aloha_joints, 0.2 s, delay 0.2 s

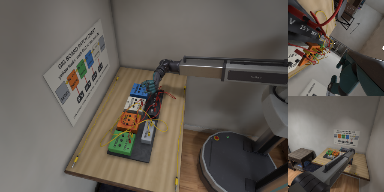R joints 4 78 219 -96 80 -6, 812 158 210, 76 62 -16, -63 77 -2, 10, tips 18 27 104, 18 68 106, 7 36 86, -9 31 79, -18 32 70. Torso joints 695. Base. Camera 548 820 902, 25 -64 -72, -94 -35 -1
[0.076, 1.361, 0.219, -1.676, 1.388, -0.102, 0.11, 0.018, 0.027, 0.104, 0.018, 0.068, 0.106, 0.007, 0.036, 0.086, -0.009, 0.031, 0.079, -0.018, 0.032, 0.070, 0.695, 0.000, 0.000, 0.000]

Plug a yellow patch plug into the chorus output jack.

[0.069, 1.366, 0.210, -1.646, 1.359, -0.089, 0.11, 0.018, 0.027, 0.104, 0.018, 0.067, 0.106, 0.007, 0.036, 0.086, -0.009, 0.032, 0.078, -0.018, 0.032, 0.071, 0.695, 0.000, 0.000, 0.000]
